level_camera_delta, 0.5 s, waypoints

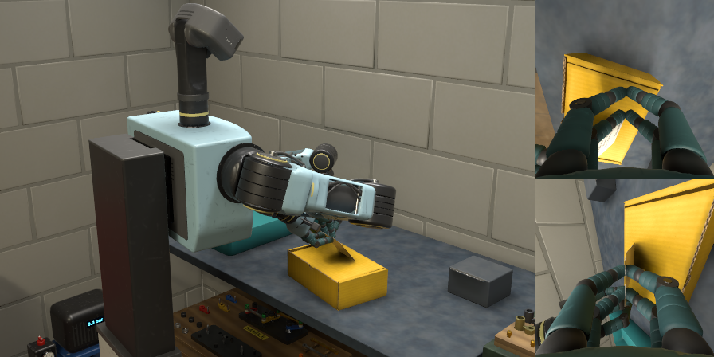R 145 663 1614, 68 59 43, -51 80 -31, 0, tips 18 -4 131, 19 7 131, -19 6 130, -19 -5 131. L 149 705 1717, 2 100 1, 67 -2 74, 0, tips 19 9 130, 19 -6 129, -19 -6 129, -19 8 129. Base. Camera 1669, 0 30 95, 100 1 0

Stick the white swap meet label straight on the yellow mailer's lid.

R502506504510499484500t500513493i500481490m500481489r500518490 L510480518499485500500t500495500i500506500m500507499r500493499 B500500500
